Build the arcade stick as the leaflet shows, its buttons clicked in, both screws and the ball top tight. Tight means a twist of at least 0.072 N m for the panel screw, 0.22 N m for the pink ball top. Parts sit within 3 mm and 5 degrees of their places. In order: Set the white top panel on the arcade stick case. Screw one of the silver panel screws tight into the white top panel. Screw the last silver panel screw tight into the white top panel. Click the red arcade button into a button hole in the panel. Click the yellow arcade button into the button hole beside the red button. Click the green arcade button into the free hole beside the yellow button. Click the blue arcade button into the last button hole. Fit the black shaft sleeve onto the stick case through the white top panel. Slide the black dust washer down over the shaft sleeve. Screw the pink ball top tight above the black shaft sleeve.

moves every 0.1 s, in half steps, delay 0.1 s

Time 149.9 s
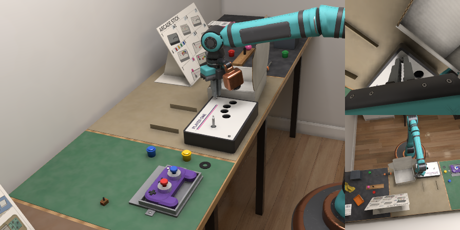C530 R528696613500600500590500544008

R502504501
R502504501
hold
hold
hold
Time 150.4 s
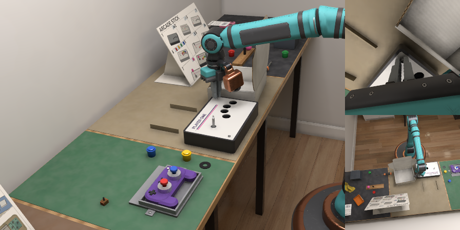C530 R528697613500600500590500544008

R502500499
R502502499
R502504499
R502502501500508500500
R502500501500546500500
R502500501500590500500
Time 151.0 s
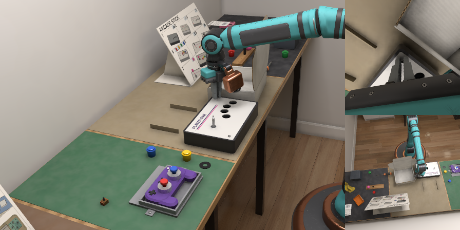C530 R528698613500600500593500537008

R502500501500620500500
R502500501499630502500
R502500499501632502500
R502500499502634501500
R502500499502634501500
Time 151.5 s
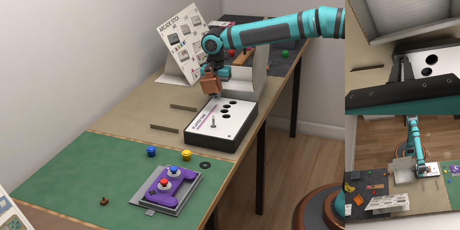C530 R528698613500600500582500443008

R502500499499632502500
R502498499499632502500
R502498499499632502500
R503498497500632500500
R503498497500632500500
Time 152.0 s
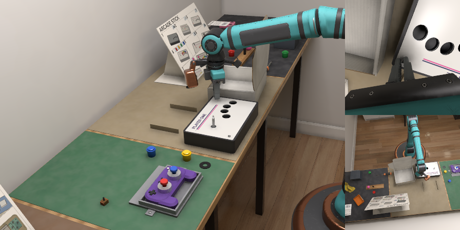C530 R528698613500600500492500400008

R503498497500632500500
R503498497500632500500
R501498496500632500500
R501498496500632500500
R501498498500630500500
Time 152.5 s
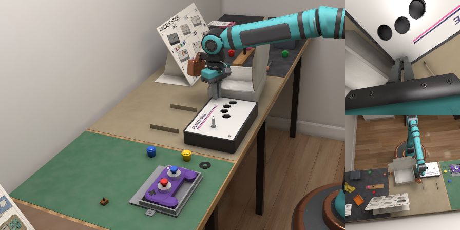C530 R528698613500600500410500456008

R501498498500630500500
R501498498500632500500
R501498498500632500500
R499498498499632502500
R499498498499630502500
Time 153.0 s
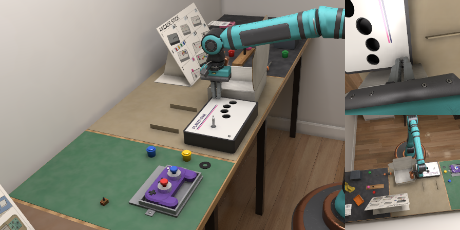C530 R528698613500600501416500555008

R500498500499632502500
R500498500500624500500
R500498500500586500500
hold
R500498500499510502500
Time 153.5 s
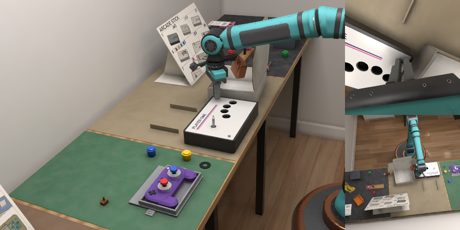C530 R528698613501600501480500598008

hold
hold
R500498500500498500510
R500498500500498500506
hold
hold
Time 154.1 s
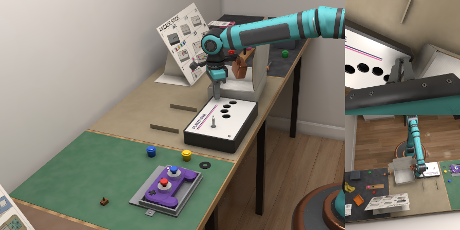C530 R528698613501600500481500598008

hold
R501498498
R502498499499492502500
R502498499499454502500
R502496499500410500500
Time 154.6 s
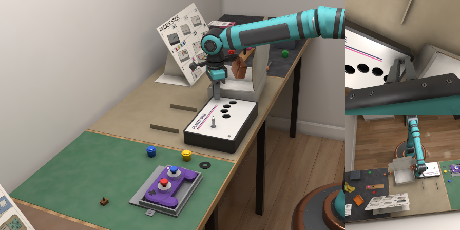C530 R528699613500600500478500597014

R502496499500378500500
R502498499500370500500
R502498501500368500500
R502498501502368501500
R502498501502368501500
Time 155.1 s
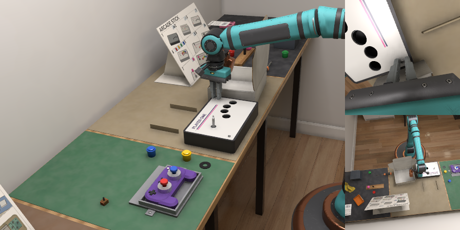C530 R528699613500600500408500540014

R502498499500368500500
R502496499500368500500
R502496499500368500500
R502496499499368502500
R502498499500370500500
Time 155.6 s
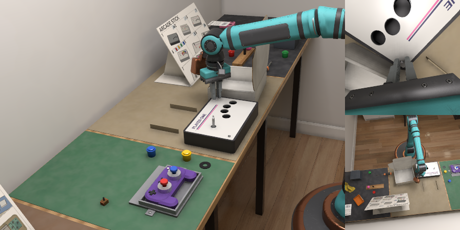C530 R528698612500600501419501441014

R502498501500370500500
R502498501500368500500
R504498501500368500500
R504498499500368500500
R502498499500368500500
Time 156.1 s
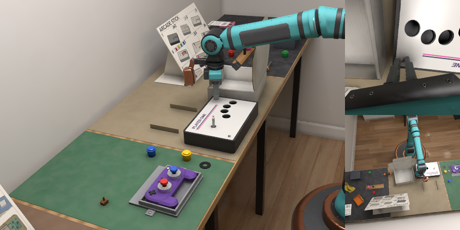C530 R528699612500600501510501400014

R502498499498368499500
R502498501499368498500
R502498501501370498500
R502498501500370500500
R502496499500368500500
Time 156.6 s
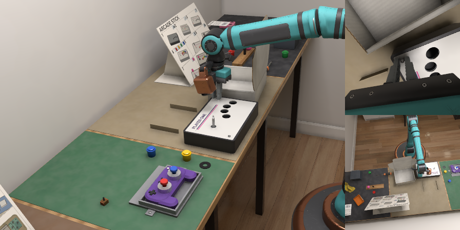C530 R528699612500600501591500458014

R502496501500368500500
R502498501500376500500
R502498501500414500500
R502498499
hold
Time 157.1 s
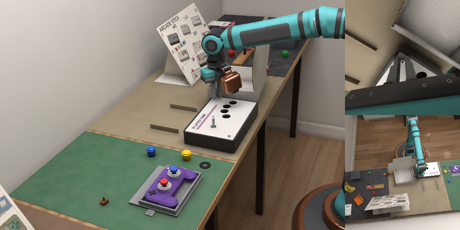C530 R528699613499600500590500544014

R502498499501500498486
hold
R502498501500500500500
hold
R500498500500508500500
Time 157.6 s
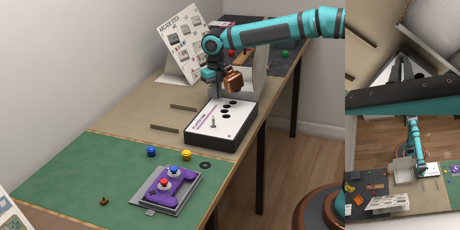C530 R528699612500600500589500545008

R500498500500546500500
R500498500499590502500
R502498501499622502500
R502498501501632502500
R502498501500632500500
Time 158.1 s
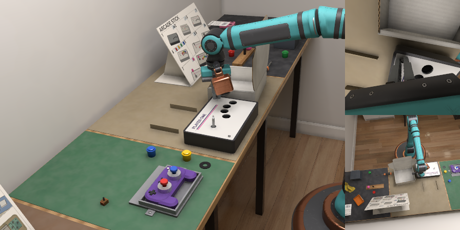C530 R528699612500600500598500481008

R502498499499632502500
R502498499499630502500
R502498499502632501500
R502498499502632501500
R502498499500632500500
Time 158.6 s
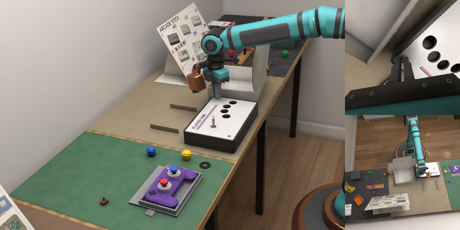C530 R528699613500600500533500406008

R502498499499630502500
R502498499499630502500
R502498499502632501500
R502498499500632500500
R502498499500632500500
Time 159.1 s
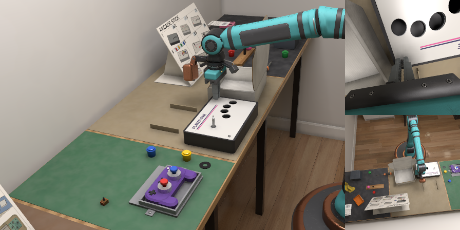C530 R528699613500600500436500423008

R502498499500632500500
R502498499500632500500
R502498499500632500500
R502498499500630500500
R501498498500630500500
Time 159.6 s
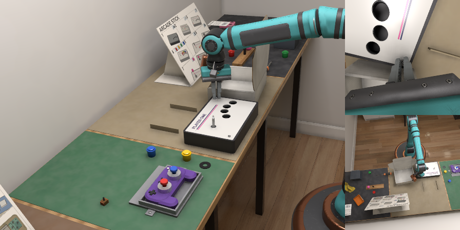C530 R528699613500600500401500516008

R501498498500630500500
R501498498500632500500
R501498498500632500500
R501498498499624502500
R501498498499586502500
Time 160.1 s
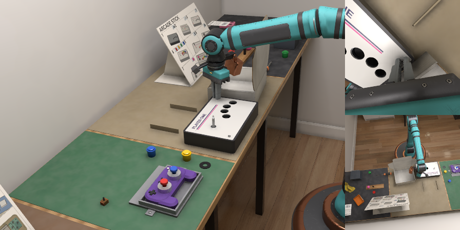C530 R528699613500600501462499593008

hold
R501498498498510499500
hold
hold
R501498498499498502510
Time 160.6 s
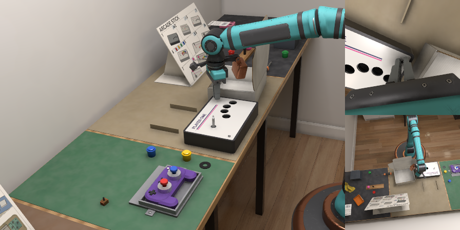C530 R528699613500600500480500598008

R501498498499498502506
hold
hold
R501498498500500500500
hold
R502496501500492500500
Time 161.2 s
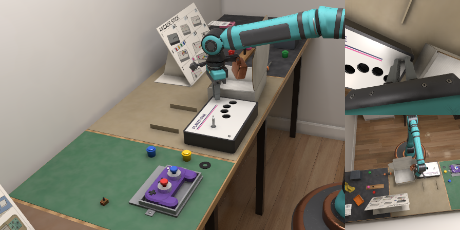C530 R528699612500600500480500598014

R502496501500454500500
R502496501500410500500
R502498499500378500500
R502498499500368500500
R502498499500368500500
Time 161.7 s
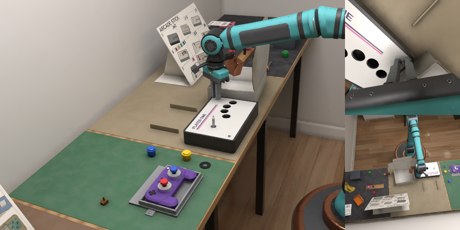C530 R528699612500600500432500573014

R502498501500368500500
R502498501500368500500
R502498501499368502500
R502496499499370502500
R502496499499370502500
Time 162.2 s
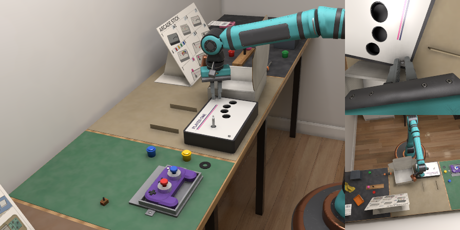C530 R528699612500600500402500478014

R502496499500368500500
R502498501500368500500
R502498501500368500500
R502498501500370500500
R502498499500368500500
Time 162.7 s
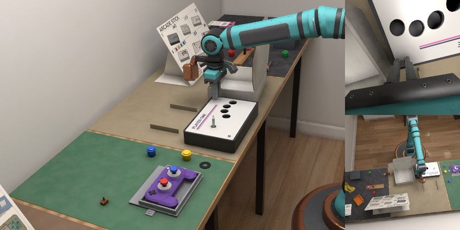C530 R528699612500600500469500405014

R502498499500368500500
R502498499500368500500
R502498501500370500500
R502498501500370500500
R502498501498368499500
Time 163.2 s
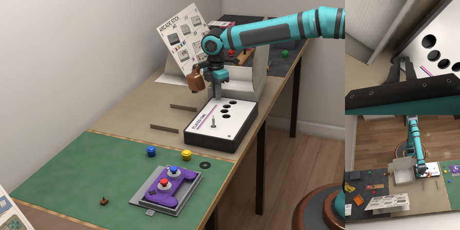C530 R528699612500600501566501425014

R502496499498368499500
R502496501500368500500
R502498501500368500500
R502498501501376498500
R502498499501416498500
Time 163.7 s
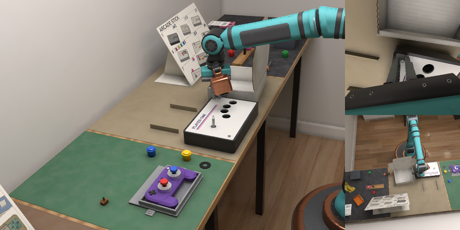C530 R528699612499600500598500519014

R502498499500460500500
R502498499500490500500
R502498501500498500486
hold
hold
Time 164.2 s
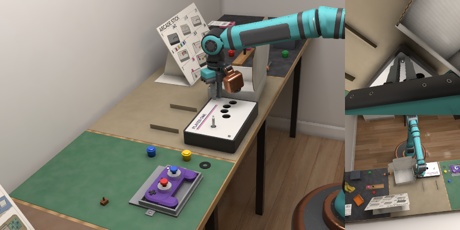C530 R528699613500600500589500545008

hold
R502496499500508500500
R502496499500548500500
R502496499499590502500
R502496499499622502500
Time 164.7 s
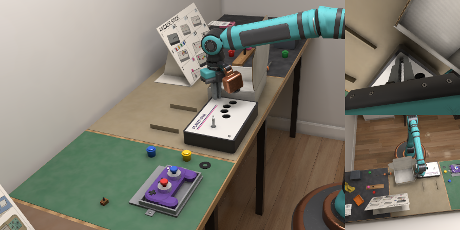C530 R528699613500600500595500530008

R502496499499630502500
R502496499500632500500
R502496499500632500500
R502496499499630502500
R502496499501630502500
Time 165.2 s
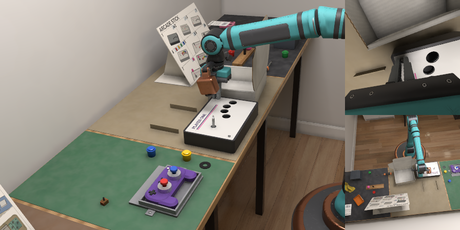C530 R528699613501600500576500435008

R502496499499630502500
R502496499500632500500
R502496499500632500500
R502496499502632501500
R502496499500632500500
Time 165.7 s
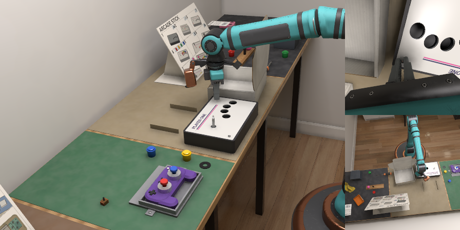C530 R528699613500600500483500402008

R502496499500632500500
R502496499500632500500
R502496499502632501500
R502496499502632501500
R502496499500630500500
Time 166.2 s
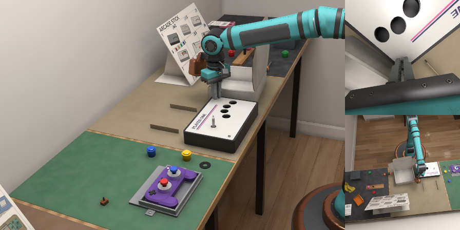C530 R528699613500600500406500465008

R502496499500630500500
R502496499500630500500
R502496499500632500500
R502496499499632502500
R502496499500632500500
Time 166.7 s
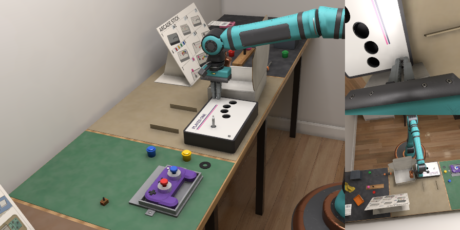C530 R528699613500600501422500563008

R502496499500624500500
R502496499498586499500
hold
hold
R502496499500500500500
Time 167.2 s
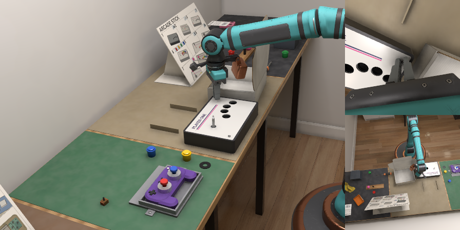C530 R528699613500600500480500598008

hold
hold
R502496499500500500510
R502496499500500500506
R500496500500492500500
R500498500500454500500
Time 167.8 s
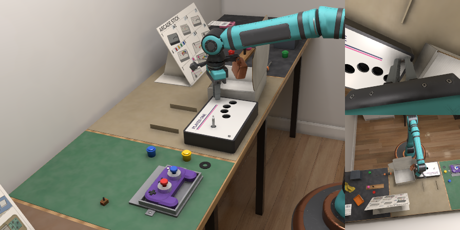C530 R528699612500600500479500598014

R502498501500410500500
R502498499500380500500
R502498499500370500500
R502498499500368500500
R502498501500368500500
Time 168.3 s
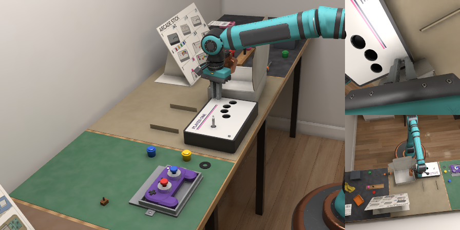C530 R528699612500600500412500548014

R502498501500368500500
R502498501500370500500
R502496499500370500500
R502496499499370502500
R502496499499368502500
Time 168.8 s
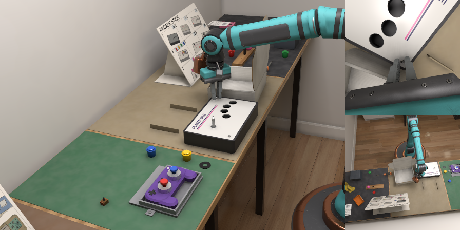C530 R528699612500600500414501450014

R502498501500368500500
R502498501500368500500
R502498501500368500500
R502498499500368500500
R502498499500370500500
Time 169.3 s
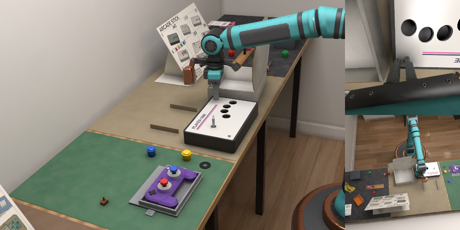C530 R528699612500600501500501400014

R502498499500370500500
R502498501500370500500
R502498501500368500500
R502498501501368498500
R502498501499368498500
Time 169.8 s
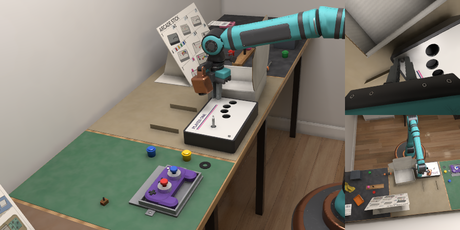C530 R528699612500600501586501448014

R502496499499370498500
R502496499500370500500
R502496499500376500500
R502498501500414500500
R502498501500458500500
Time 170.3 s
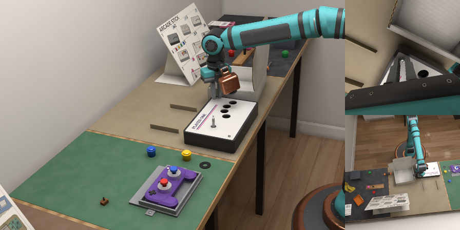C530 R528699612500600500591500540014

R502498501500490500500
R502498499500500500486
hold
hold
hold
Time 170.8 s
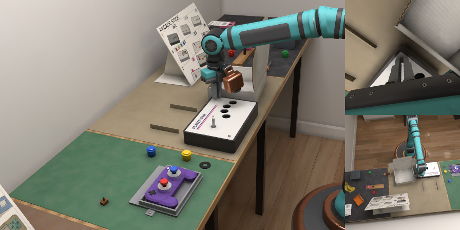C530 R528699612500600500590500544008

R502498499500508500500
R502498501500546500500
R502498499500590500500
R502498499500620500500
R502498499500630500500
R502498499499632502500
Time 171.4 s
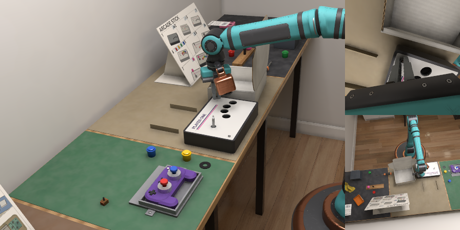C530 R528699612500600500600500491008

R502498499499632502500
R502498499499630502500
R502498499500630500500
R502498499500632500500
R502498499500632500500
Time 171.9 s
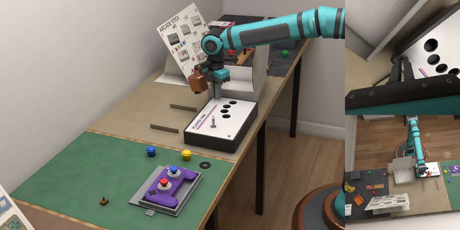C530 R528699613500600500543500410008

R502498499501632502500
R502498499502632501500
R502498499502632501500
R502498499500632500500
R502498499499630502500
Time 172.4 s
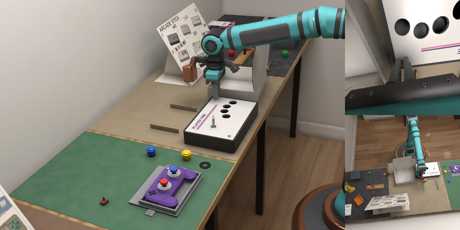C530 R528699613500600500444500417008

R502498499499630502500
R502498499500632500500
R502498499500632500500
R502498499500632500500
R502498499500630500500
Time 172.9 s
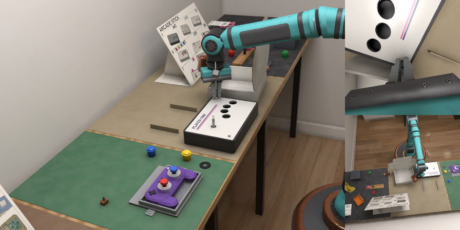C530 R528699613500600501400500506008

R502498499500632500500
R502498499500632500500
R502498499499632502500
R501498498499624502500
R501498498498584501500
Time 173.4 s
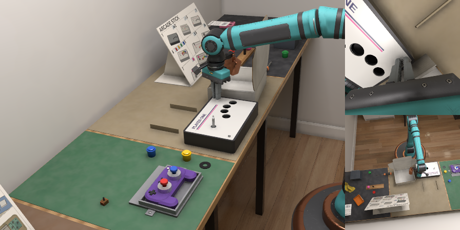C530 R528699613500600501455499589008

R501498498498542499500
hold
hold
hold
R502498499500498500510
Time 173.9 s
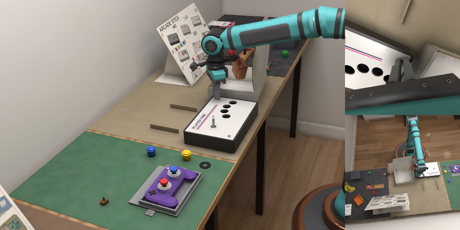C530 R528699613500600500481500598008

R502498499500498500506
hold
hold
R502496501499492502500
R502496501500458500500
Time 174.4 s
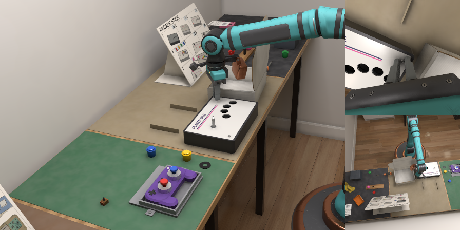C530 R528699612500600500480500598014

R502496501500416500500
R501498498500388500500
R501498498500380500500
R502498499500378500500
R502498501500378500500
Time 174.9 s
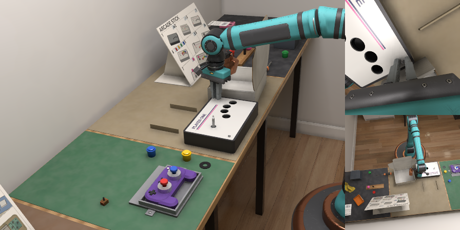C530 R528699612500600500416500555014

R502498501500378500500
R502498501500378500500
R502496499500378500500
R502496499499378502500
R502496499499380502500
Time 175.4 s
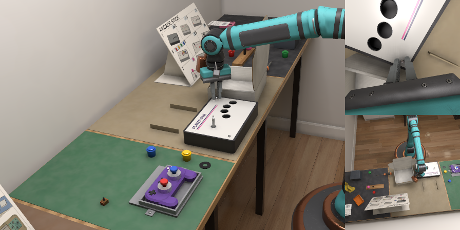C530 R528699612500600500407501462014

R502498501500380500500
R502498501500378500500
R502498501500378500500
R502498499500378500500
R502498499500380500500
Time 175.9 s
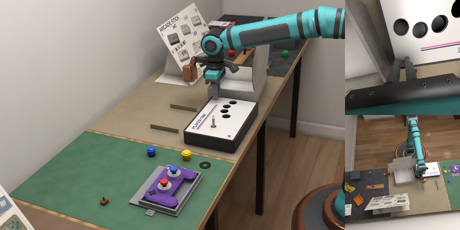C530 R528699612500600500477501403014

R502498499500378500500
R502498501500378500500
R502496501500378500500
R502498501498380499500
R502498501498380499500
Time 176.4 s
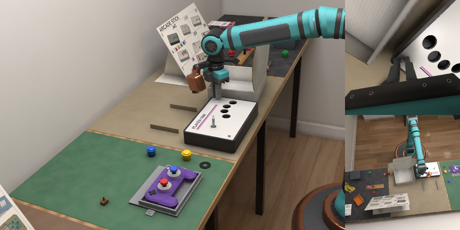C530 R528699612500600501567501425014

R502498499500378500500
R502496499500378500500
R502496499500378500500
R502498501501378498500
R502498501501386498500
